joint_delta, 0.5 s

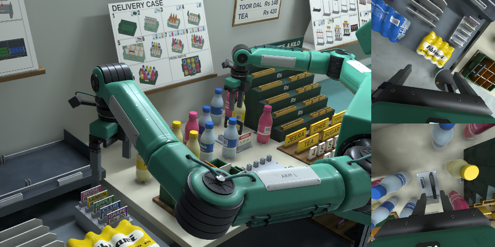R joints 85 61 -84 88 88 -91 46, 621 -446 143, -1 0 -100, -34 -94 0, 36. L joints 104 60 -87 90 -83 105 -149, 601 420 309, 0 0 -100, 0 -100 0, 110. Torso joints 591. Base. Camera 30 1241 901, 39 -81 -43, -89 -46 7

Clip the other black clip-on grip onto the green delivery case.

R462498469495484571499464 B500500500
